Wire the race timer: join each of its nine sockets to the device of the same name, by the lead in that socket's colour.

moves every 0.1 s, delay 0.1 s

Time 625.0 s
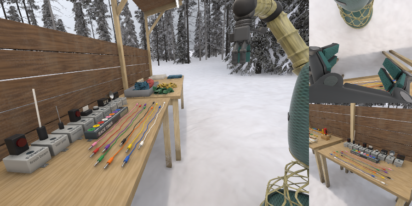C516 R597507431499600500438499421112e684440513

hold
B500500503
B500500510
B500500521
R499500499 B500500531
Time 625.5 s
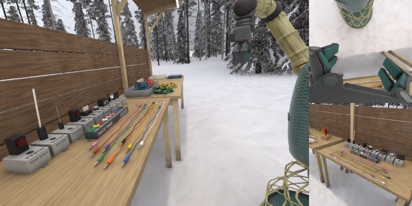C516 R597507429499600499440499420112e683440513

B500500540
R500500499 B500500549
R500500499 B500500557
B500500564
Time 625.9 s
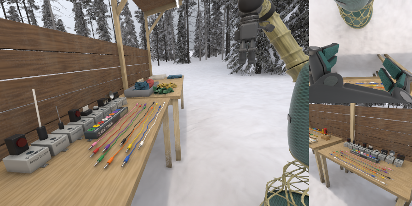C516 R595507414499600499451499413112e670440510

B500500569
R500500499 B500500573
B500500577
B500500578
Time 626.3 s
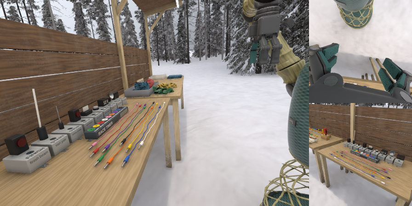C516 R595507390500600499471499404112e649440500

B500500579
B500500578
B500500574
B500500572
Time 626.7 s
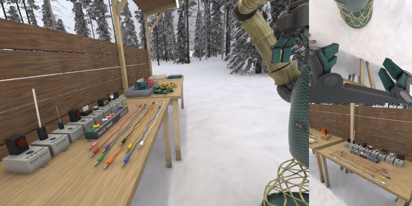C516 R602507364500600499495499400112e628440484

B500500567
B500500561
B500500553
B500500545
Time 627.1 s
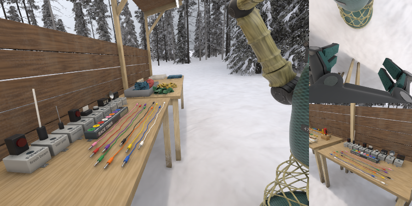C516 R613507345500600499515499401112e614440466

R500500501 B500500535
B500500525
B500500515
R499499501
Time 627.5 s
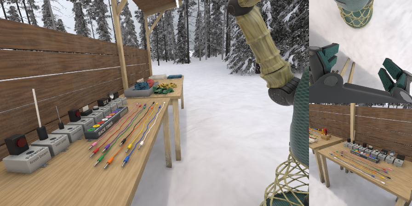C516 R619507336500600499524499403112e608440456

B505500501
B514500500
B524500500
B532500499
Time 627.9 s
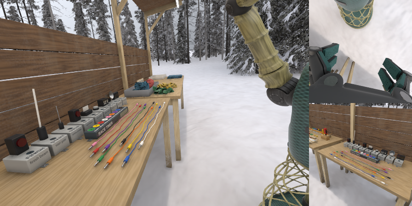C516 R616507335500600499525499403112e604440454

B540500499
B547500500
R499501499 B554500500
B560500500
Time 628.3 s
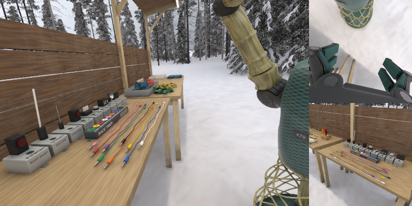C516 R597507330500600499525499403112e588440450

B563500500
B566500500
B568500501
B569500501
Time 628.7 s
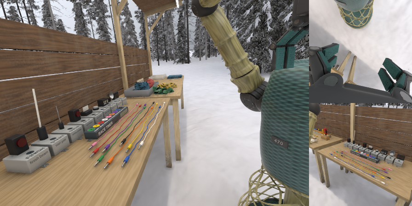C516 R570507323500600499525499403112e561440443

B568500500
B565500500
B562500500
B557500500
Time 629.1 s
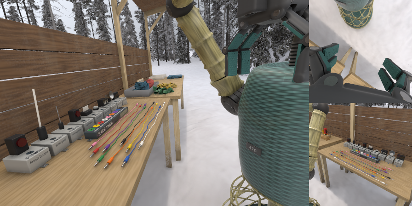C516 R541507315500600499525499403112e532440435

B551500500
B544500500
B536500500
B528500501
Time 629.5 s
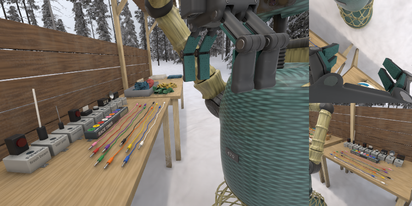C516 R520507310500600499525499403112e510440430

B519500501
B510500500
B503500495
B500500485
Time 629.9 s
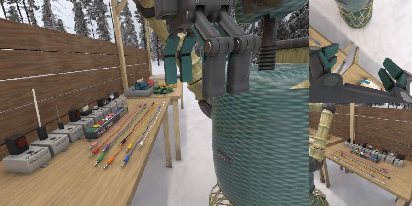C516 R513507308500600499525499403112e501440427

B499500471
B499500457
R500499502 B500500445
B500500437
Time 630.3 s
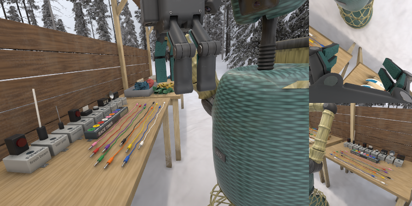C516 R507507317500600499515499401112e506440435

B499500432
R500500500 B499500428
B500500428
B500500432
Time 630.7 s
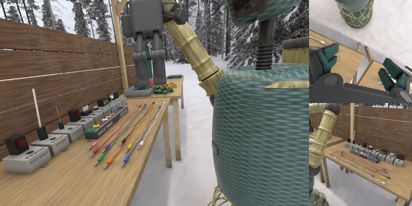C516 R496507339500600499494499400112e519440454

B500500440
B500500448
R500500499 B500500460
B500500475
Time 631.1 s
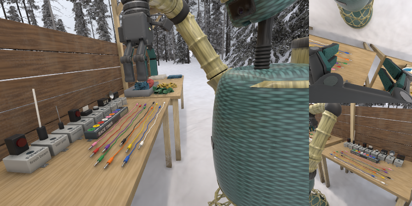C516 R491507358500600499476499403112e535440467

R500500498 B500500489
hold
hold
R500500499
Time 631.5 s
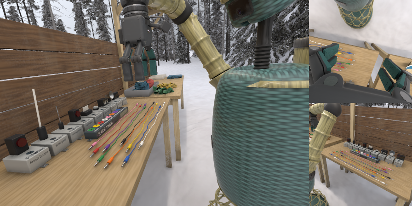C516 R490507361500600499473499404112e539440470

hold
hold
hold
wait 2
R500501500e499497500
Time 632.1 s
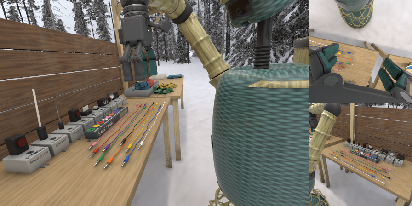C516 R490507360500600499473499404112e539440470

Re498494500
Re497491500
Re496488500
Re496486500
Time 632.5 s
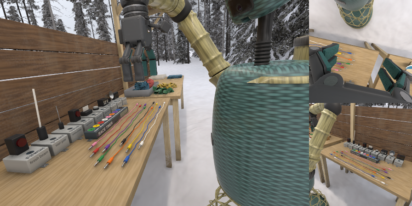C516 R490507360499600499473499404112e539438470

Re495485500
Re495484500
Re495483499
Re495483499
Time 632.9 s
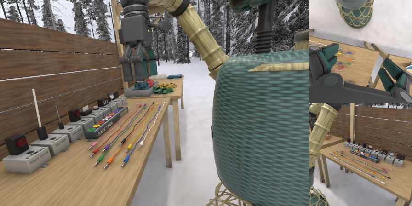C516 R490507360500600499473499404112e537431470

Re494483499
Re495485499
R501499500e496488499
Re497491500
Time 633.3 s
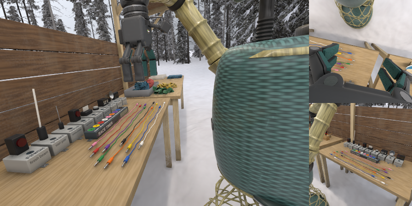C516 R490508360500600499473499404112e534424469

R500499500
Re499496500
hold
hold
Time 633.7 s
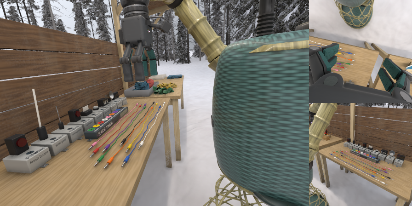C516 R490507360500600499473499404112e533421469

hold
hold
R499502511501500500460
R499505523503500500460
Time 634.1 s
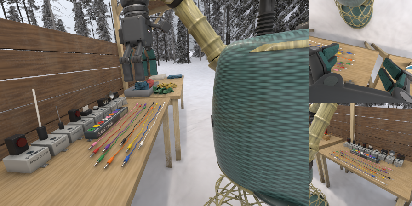C516 R490507361500600500473499404112e533421469

R498508532507500501460e508499512
R498509537511500501460e509497507
R497511542514500501460e512495503
R497513547516501502500e513494501
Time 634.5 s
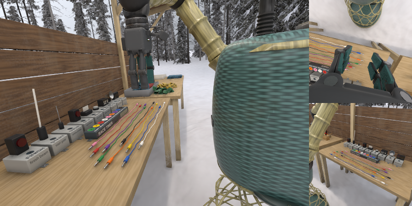C516 R489511376498599511473511404045e536421474

R497513550517501502500e512494501
R497513549517501502500e511494500
R497514549516501502500e510495500
R497513550516500501500e508496501
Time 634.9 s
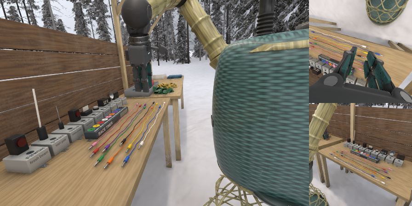C516 R487518397496594535471532410031e541419475

R497512550515497499500e505499504
R497512550514494496500e502502508
R498511549514491494500e500505512
R498510549513490492500e499507515
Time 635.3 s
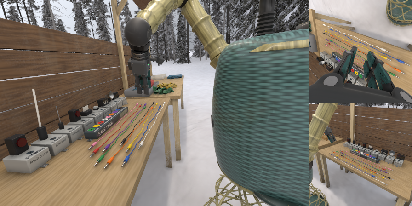C516 R486524419496585553478551417031e544419478

R497509550512489491500e499508517
R497510550512489490500e498509518
R497510551512489488500e498510520
R496509551511490487500e500511521
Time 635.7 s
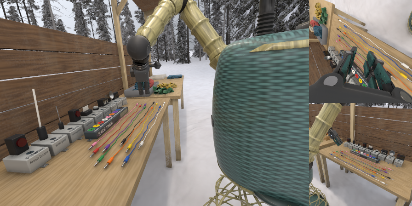C516 R484528441497575567500567425031e543422487

R496509551509490487500e501512522
R496509551509490486500e502512523
R496509551508491486500e502513523
R495509550507491485500e503513524
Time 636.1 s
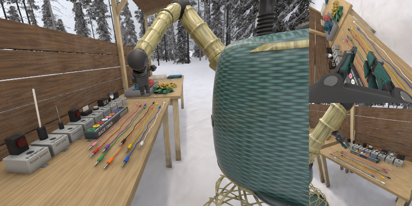C516 R482533464501565576524573437031e543428497

R495508550506491484500e504513523
R495508550505492484500e506513522
R494509549505492484500e507504509
R494508549504492484500e507496499
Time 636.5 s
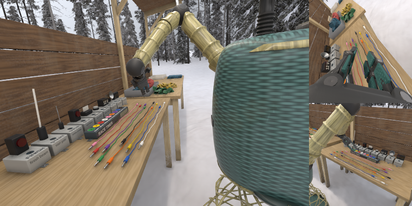C516 R480537486506558581549569447031e545434508

R494507547503492483500e506500504
R494507547503492483500e504507512
R493509549502492483500e503510515
R493508547501493483500e503510514
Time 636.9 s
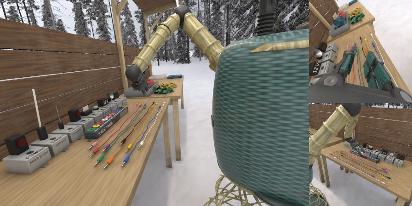C516 R477541508511552585571556457031e548435511

R493507545501493483500e502510513
R493508546501492483500e501510512
R493510548500492484500e502510513
R493512550499492485500e504511514
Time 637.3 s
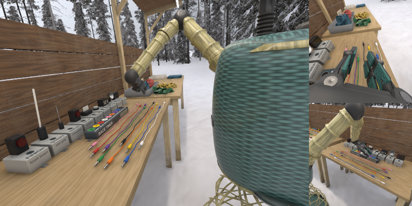C516 R474545528514548587587535466031e549439517

R493516549498492486500e502513514
R492521545498492486500e498516514
R492529538498492487500e490518512
R493536531498492488500e485519510
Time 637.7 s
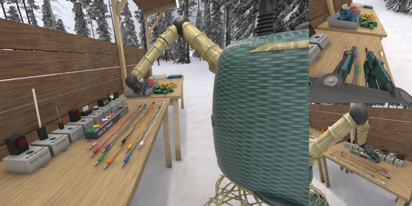C516 R470553549515547587596514475031e549445523

R494537519498493490500e481519507
R495534508499495492500e481518504
R497528502e484515503
R498521500500499499500e489512503
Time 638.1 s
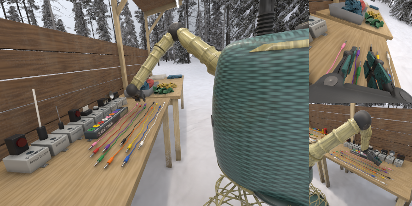C516 R468569556515547587599500483031e541454526

R499510500e495506502
R500503499e499502501
R500499499e501499500
hold
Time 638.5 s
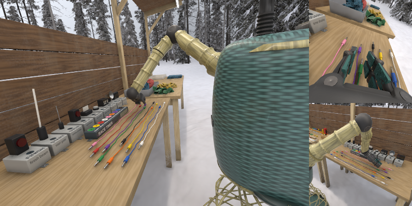C516 R468573556515547587599500483031e538457527

hold
hold
R508508499500502500490
R515517498500504500500
R511520499500503500500
